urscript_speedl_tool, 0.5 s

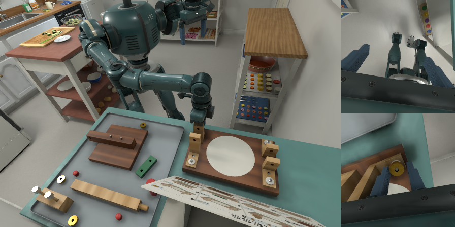R 71 537 453, 2 100 2, 43 -3 90, 35. L 74 327 819, 0 100 0, -81 0 -59, 110. Base. Camera 613, -7 70 71, 100 10 0

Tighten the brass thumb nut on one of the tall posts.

speedl(in_tool([-0.002, 0.000, 0.000, -0.01, 0.01, -0.51]), a=5) # right
rq_move(175) # right
speedl(in_tool([0.000, 0.000, 0.000, 0.00, 0.00, 0.00]), a=5) # left
rq_move(0) # left
set_base([0.000, 0.000, 0.000])
